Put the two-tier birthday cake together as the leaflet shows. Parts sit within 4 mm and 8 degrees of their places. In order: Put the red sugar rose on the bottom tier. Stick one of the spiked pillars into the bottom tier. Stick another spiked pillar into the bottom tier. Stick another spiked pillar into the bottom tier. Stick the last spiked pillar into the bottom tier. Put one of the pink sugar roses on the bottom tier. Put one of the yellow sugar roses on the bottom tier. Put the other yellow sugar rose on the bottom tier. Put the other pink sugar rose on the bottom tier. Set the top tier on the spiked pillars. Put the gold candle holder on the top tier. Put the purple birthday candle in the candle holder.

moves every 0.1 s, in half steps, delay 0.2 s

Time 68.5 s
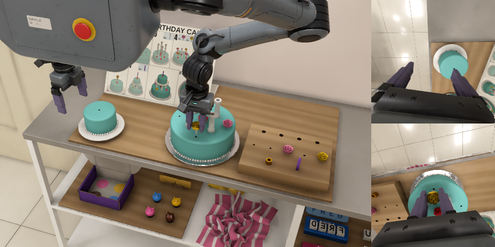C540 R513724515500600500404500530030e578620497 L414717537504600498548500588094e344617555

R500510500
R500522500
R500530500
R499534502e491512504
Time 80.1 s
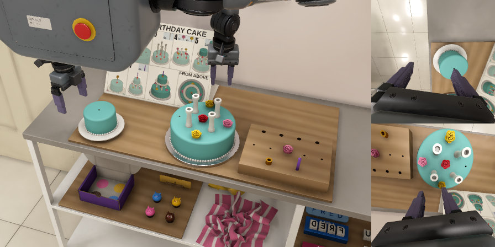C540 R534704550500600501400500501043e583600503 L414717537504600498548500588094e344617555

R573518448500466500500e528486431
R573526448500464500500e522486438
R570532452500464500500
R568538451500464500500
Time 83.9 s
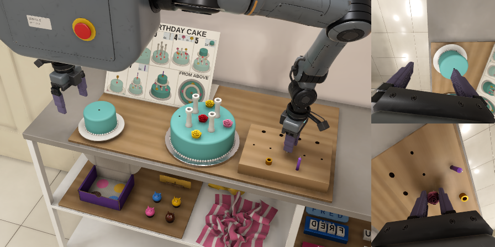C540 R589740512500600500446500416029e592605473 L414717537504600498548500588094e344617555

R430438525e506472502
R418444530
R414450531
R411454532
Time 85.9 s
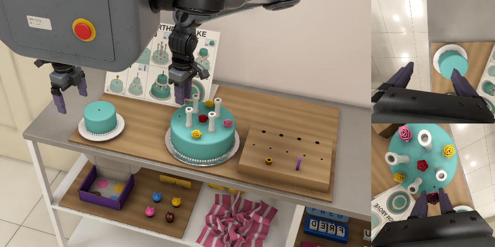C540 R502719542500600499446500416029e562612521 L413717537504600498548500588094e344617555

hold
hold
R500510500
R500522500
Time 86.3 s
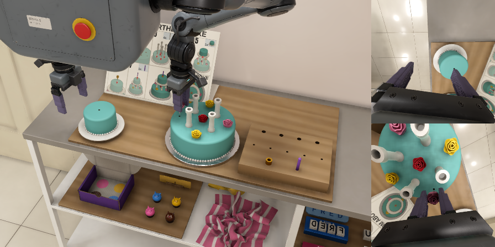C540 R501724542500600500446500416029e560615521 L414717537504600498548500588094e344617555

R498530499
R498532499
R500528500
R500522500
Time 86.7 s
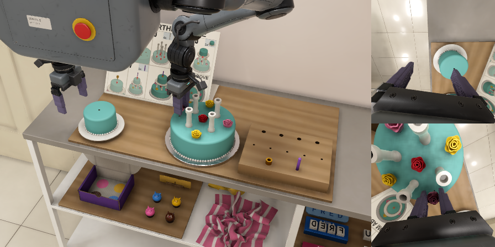C540 R501728542500600500446500416029e559618521 L414717537504600498548500588094e344617555

R500512500
R500504500
hold
hold
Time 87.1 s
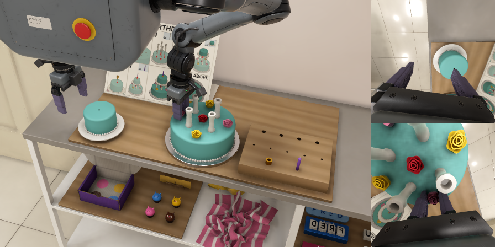C540 R501733542500600500446500416029e558621520 L414717537504600498548500588094e344617555

R500500500500500500514
hold
hold
hold
hold
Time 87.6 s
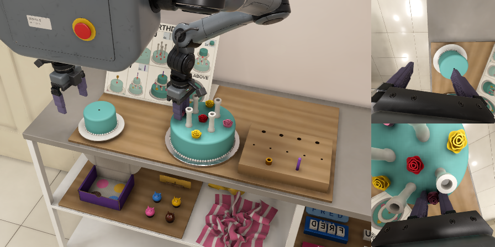C540 R501733542500600500446500416036e558621520 L414717537504600498548500588094e344617555

hold
R500496500 L499500502500500500486
R500478500 L500504508
R496458501 L499506516
R479452502502500501500 L500510529
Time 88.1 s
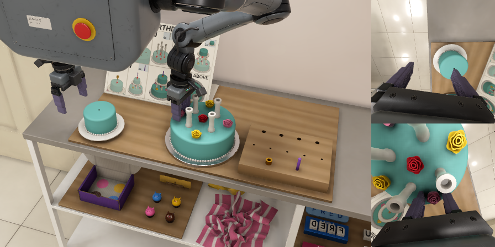C540 R501733542500600500446500416043e558621520 L414717537504600498548500588094e344617555

R454460501501498502537e481484524 L500516537
R422472502501496502500 L500520544
R401484504 L500522550
R391496504499496502500 L498524551
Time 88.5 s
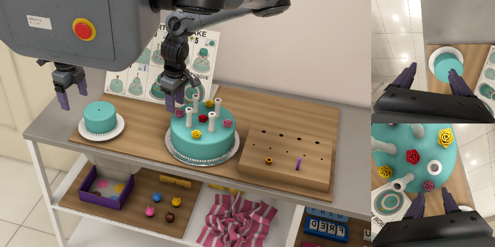C540 R494723543499600501447500416043e558617523 L413720544504600498548500588080e344616555

R391504504501496502500 L498526551
R393512504501496502500e407522527 L499530548
R391520502501496502500e402522521 L500530544
R397530503e405526510 L501528534
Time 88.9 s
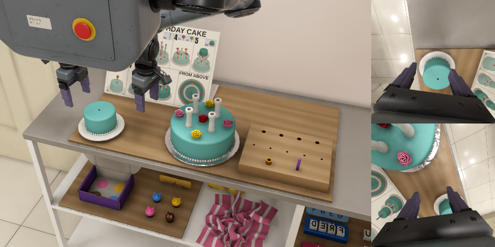C540 R470723543498600502449500414074e540621530 L413726555504600498548500588080e346617556

R412538503501498502500 L500528523
R441542502 L499524510
R473540500502498501500 L499518502
R491524502 L500512500
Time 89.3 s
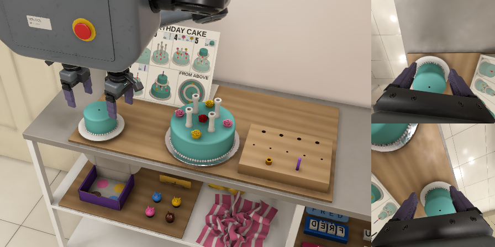C540 R449730544496600502451500413080e519627532 L413732562504600498548500588080e349619558

R498508501
hold
hold
R512538493 L490538507
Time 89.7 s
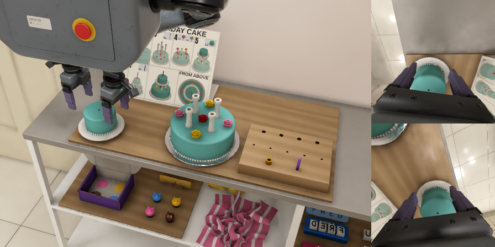C540 R447734544496600503451500413080e514630531 L413734562504600498548500588080e350620557

R522576488 L480576513e520526495
R518586489 L486584504
R504574499 L497574503
R497556503 L500556500
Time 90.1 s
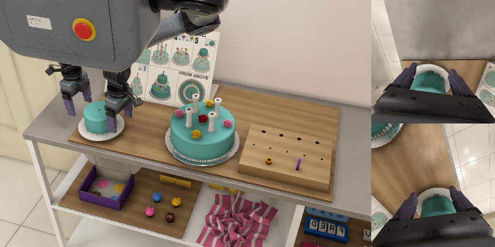C540 R449743542496600502451500413080e514634528 L411743564504600498548500588080e352623557

R496538501 L503538497
R493520504 L507520496
R490508507 L512508495
R490502505501500504500 L512502495499500498500
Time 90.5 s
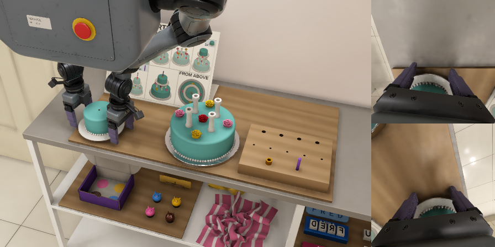C540 R449756542496600502451500413080e508639523 L410756563504600498548500588080e358630555

R488500507505500510500 L512500493496500493500
R487494509511500518500e540496507 L514494494489500480500
R485486508517500528500e567492507 L515486492484500470500
R485476508520500533500 L514476494482500468500
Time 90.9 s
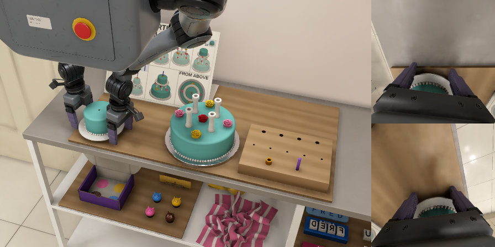C540 R448757543492600504452500412081e508640523 L412757563507600496548500588081e358631555

R488464507518502532500 L515468492482500468500
R488456507518502532500 L514458494482500468500
R488448507516500532500 L512450495484500468500
R490440505514500529500 L512442495484502470500
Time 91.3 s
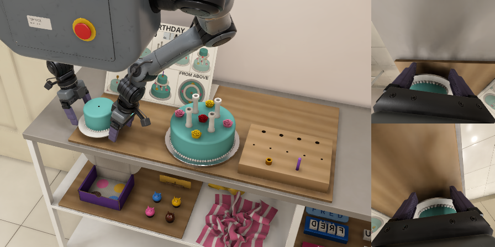C540 R447752544471594517452500412081e524638523 L413752562529594484548500588081e351628553

R490432505515502527500 L509436496485502473500
R492428506515502527500 L509432496485500473500e471468498
R492426506515500527500e562492472 L507428496485500473500
R492420506515500527500e561492470 L507422496485500473500
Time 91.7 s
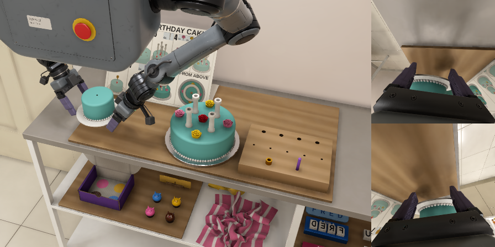C540 R446740544452584527452500412081e539635521 L414740562548584474548500588080e344623551

R493418504515500527500e552484478 L507420496484500475500
R494418505514500525500e544482484 L507420498488500478500
R494422505511500520500e537482486 L506424500489500480500
R495436503508500515500e528482491 L503438497492502485500
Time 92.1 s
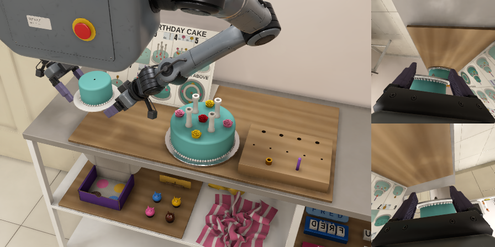C540 R446724544437570534452500412081e552633515 L414723561562570466548500588080e337616550

R495450503 L502452499496502491500
R496470505503502505500 L504474499
hold
R496494501499500502500 L503498497498500499500
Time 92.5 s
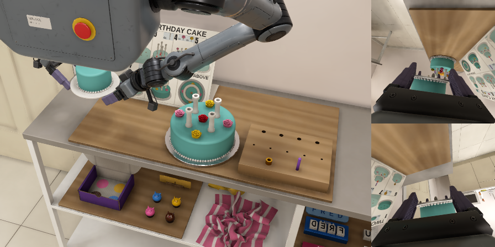C540 R445712544432563538452500412081e558629514 L415711561568563463548499588080e333610548

hold
hold
hold
R506496500500502500500 L513500498500502500500
R520496495500504500500 L528498498500504500500
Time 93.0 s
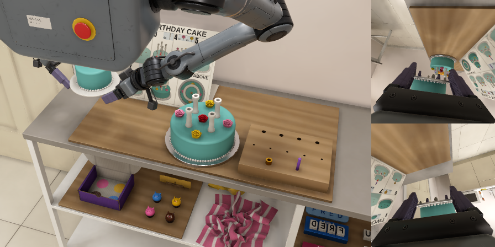C540 R445711545432563538452500413081e559629513 L415711561568563462548500588080e332610547

R540496491500506500500 L552498494500506500500
R556496485498510499500 L569500493501510502500
R570496481499514498500e554494443 L586500492503514503500
R579498479499514498500e557492433 L595498490503514503500
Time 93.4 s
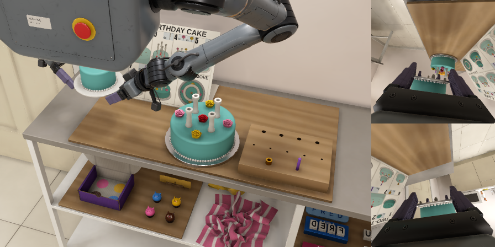C540 R450711543433563540449500414081e563628510 L420711561567563461551500586080e335611550

R581496478499514498500e553482438 L597498489501514502500
R581496480499514498500e548476443 L598498491501514502500
R581496480498514499500e547478432 L598498491503514503500
R580496475498514499500e543480423 L599498489503514503500
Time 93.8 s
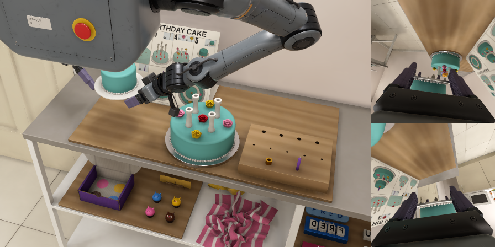C540 R468711538440566545440500420080e574625498 L439711559561565455559500580080e347616558

R582496476497516497500 L600498487503514503500
R581496478497514497500 L599498489503514503500
R581496480499514498500 L599498489503514503500
R581498480499514498500 L600498487503516503500
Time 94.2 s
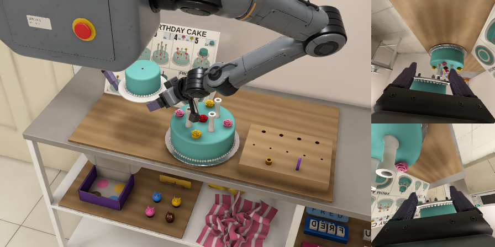C540 R486711533446568550432500427081e584620482 L460711557554568450568500573080e366620565

R579498479498514499500 L600500487503516503500
R581496480498514499500 L601500488503514503500
R581498480496514499500 L600500487504514501500
R578500481496514499500 L598502487504514501500
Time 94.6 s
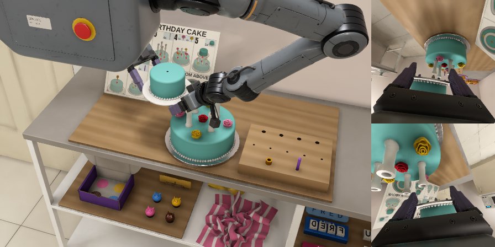C540 R504711529454570554424500435081e590613469 L481711555546570446576500565080e389622569

R572500483499514498500 L589502488503512503500
R563500485499512498500 L581500488502510501500
R543500490498508499500 L559500492502508501500
R526498495500506500500 L537498496502506501500
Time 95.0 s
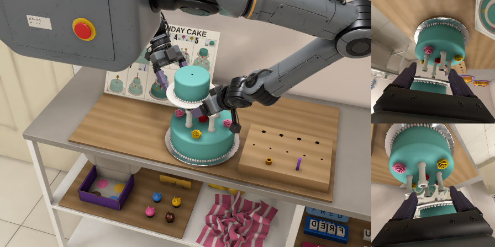C540 R520712524460572556418500442080e593605458 L499712553540572444582500558080e415621567

R510496501 L520498497
hold
hold
hold
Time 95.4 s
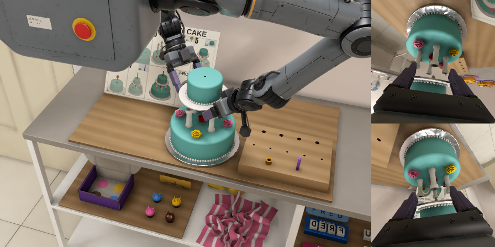C540 R529712522464573558415500447080e594602454 L510712552536573442585500553080e428620562

R499504504 L502508499
R499514504 L502516499
R499520504 L502522499
R499524504 L502524499
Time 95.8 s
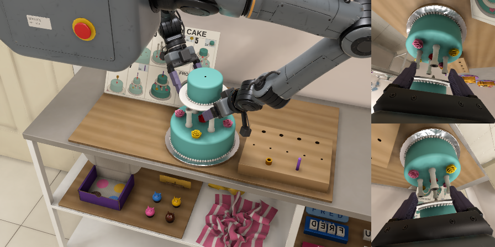C540 R529713522465573558415501447080e594603454 L510713552536573442585500553080e428620562

R499522504 L502524499
R498520501 L502522499
R497516503 L502518499
R499514502 L502514499
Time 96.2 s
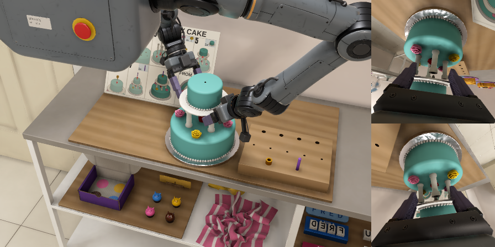C540 R529718522464573558415500447080e593606457 L510718552536573442585500553080e432622559

R499510504 L502512499
R499508504 L502510499
R499504502 L501506498
hold
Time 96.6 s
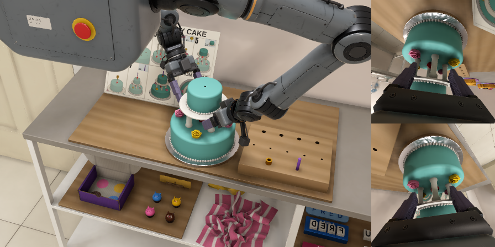C540 R529722522464573558415500447080e592609459 L510722552536573442585500553080e435624556

hold
hold
R504500493 L495500509
R509502484 L491502518e498496506
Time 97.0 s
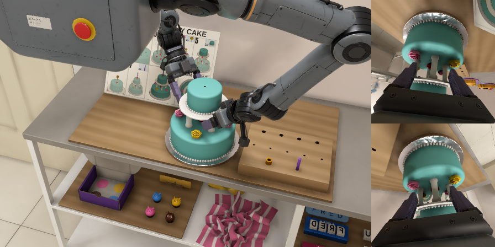C540 R529722522464573558415501447080e592610459 L511722552536573442585500553080e435625555

R514502475 L487500523e496494507
R517498472498500499460 L482498526
R518492474497498497460 L482490526501496502500
R520486475493496494460 L481484522501490502500
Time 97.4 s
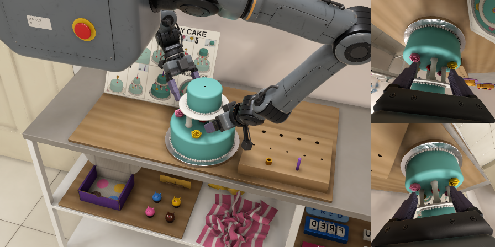C540 R531722518464573558415500447080e592609457 L508722556536573442585500553080e435624556

R529488473488492490500 L468480518503484505500
R539496472484488485500 L455478512507478506500
R550504473480486482465 L448476506507474506500
R556508473476486481500 L444478500506472508500
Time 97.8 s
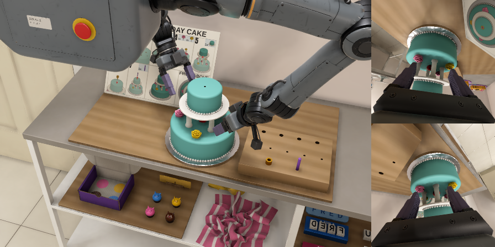C540 R537720512467579551418502443062e593603452 L502719560539576447579501561080e424623563

R560512474476486481500 L443482494506470508500
R561516476477484479500 L444482492507470506500
R561522476475484478500 L443484490507472506500
R561524478475486478500 L445486490506474508500
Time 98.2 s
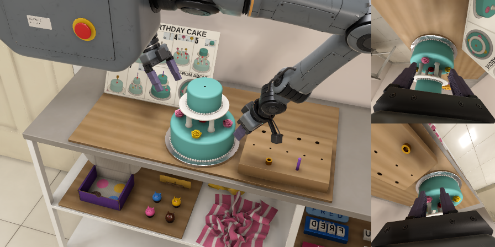C540 R550722507475591534425504434034e594597449 L490714560545581462564502577080e397624568

R559524482477486479500 L455490491506476508500
R555528483478486481500e501510538 L469492493505478506500
R548532485478486481500 L483498495
R539532488480486482500 L494500498502496501500
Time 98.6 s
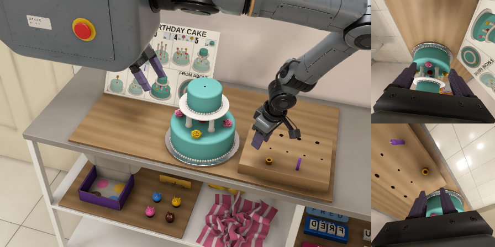C540 R563728502487598515434503425034e595597452 L479711558547585475547500588080e379624567

R525530493486490485500
R512528495490494491500
R503518497495496494500
hold
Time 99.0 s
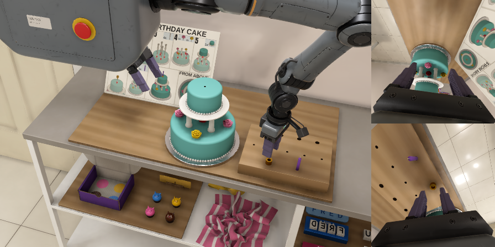C540 R571734500498600502441501419034e594601462 L477711557547586478543500590080e375625566

hold
hold
R499522502
R499544502
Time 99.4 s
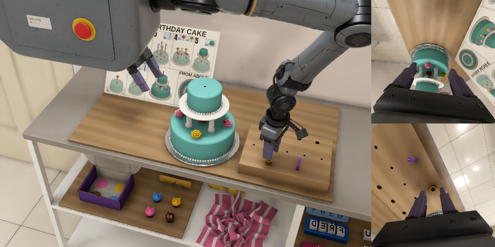C540 R571736500500600501442500419034e594603464 L477711557547586478543500590080e376625566

R498544501
R500534500
R502520499
R500506500
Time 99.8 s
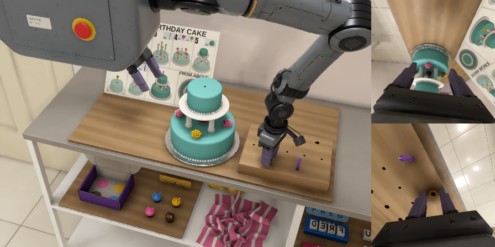C540 R571744500500600501442500419034e592608468 L477711557547586478543500590080e376625566

hold
R500498500498502499482
hold
R499500502500500500500
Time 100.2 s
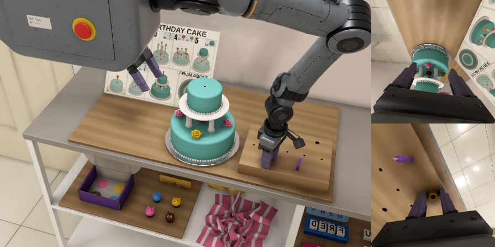C540 R571746500500600500442500419034e591609469 L477711557547586478543500590080e376625566

hold
hold
hold
R500496500
R500478500
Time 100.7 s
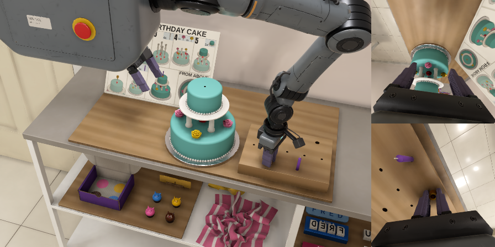C540 R571745500500600500441500419019e591610469 L477711557547586478543500590080e376625566

R500456500
R494432505 L502500501
R486416511e513454468
R473410521e511456478 Le503494505
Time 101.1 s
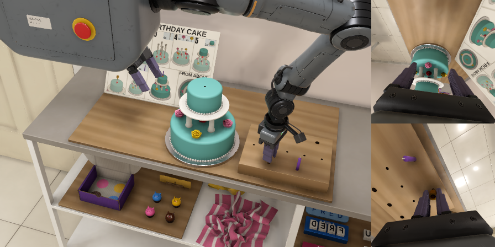C540 R571738500500600500441500419019e593606467 L477711557547586478543500590080e376625566

R460412530
R450418537
R445422540
R439426545
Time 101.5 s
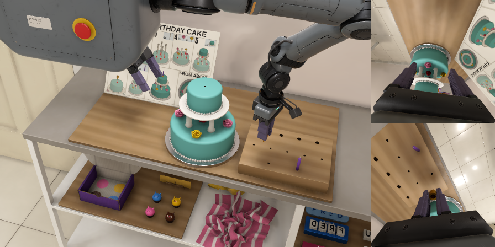C540 R564719505500600500441500419019e595597461 L477711558547586478543500590080e376624567

R438430547
R436434548
R434436547e491492574
R433440551e488486584
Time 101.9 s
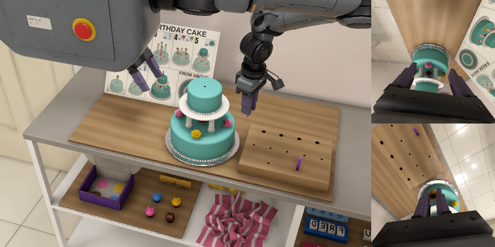C540 R550702515500600500441500419019e595595468 L477711558547586478543500590080e376624567

R430444553e480490590
R426452553e471486598
R426460555e461474605
R433478551e460474595
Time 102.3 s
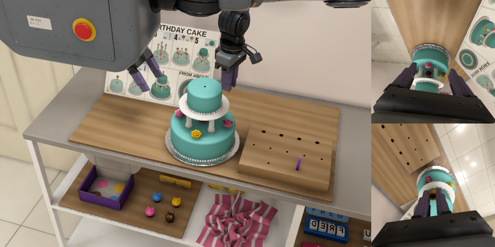C540 R535689526500600500441500419019e592593485 L477711557547586478543500590080e376624567

R444498542e461478578
R466520525e471494550
R483530514e485512523
R493524502e496512507
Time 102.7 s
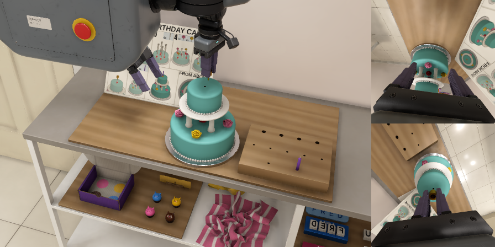C540 R522685535500600500441500419019e582588506 L477711558547586478543500590080e376624567

R498508501
hold
hold
R502510501
R502520501
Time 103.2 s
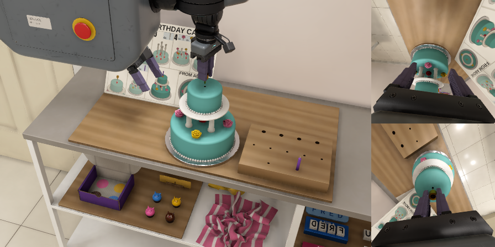C540 R520690537500600500441500419019e580590510 L477711558547586478543500590080e376624567

R500526500
R499528502
R500526500
R500520500
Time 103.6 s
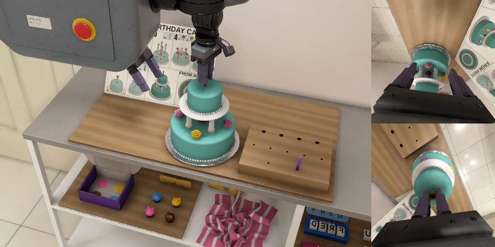C540 R520694537500600500441500419019e579592510 L477711557547586478543500590080e376624567

R500510500
R500504500
hold
hold
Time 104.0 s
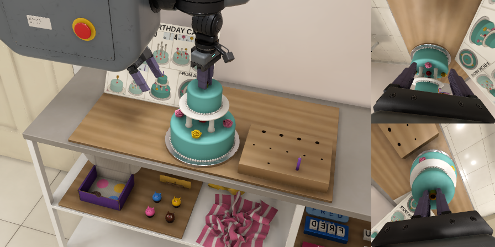C540 R520698537500600500441500419019e579595510 L477711557547586478543500590080e376624567

R500500500500500500515
hold
hold
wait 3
R500496500500500500490
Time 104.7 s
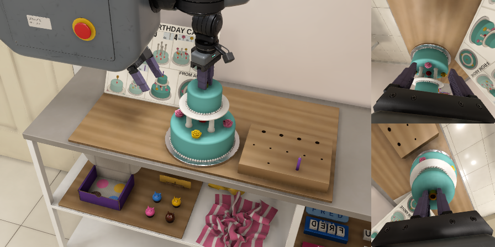C540 R520698537500600500441500419028e579595510 L477711558547586478543500590080e376624567

R500482500
R505466497
R522464488
R543470475
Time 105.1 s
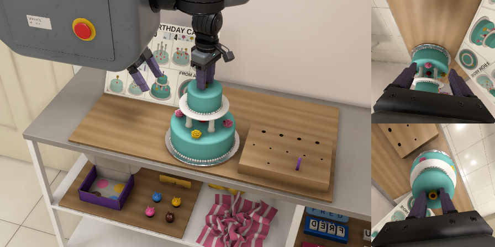C540 R520697537500600500441500419034e579594510 L477711557547586478543500590080e376624567

R562482460e544480427
R577494450e548482408
R585504446e545488394
R585510446
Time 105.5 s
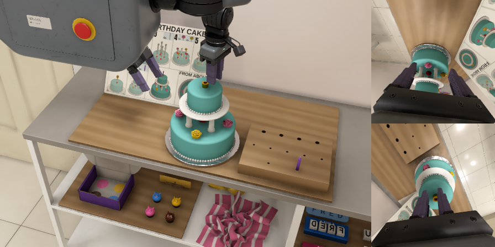C540 R529690532500600500441500419024e586589499 L477711558547586478543500590080e376624567

R584516447
R584522447
R582524449
R582528449
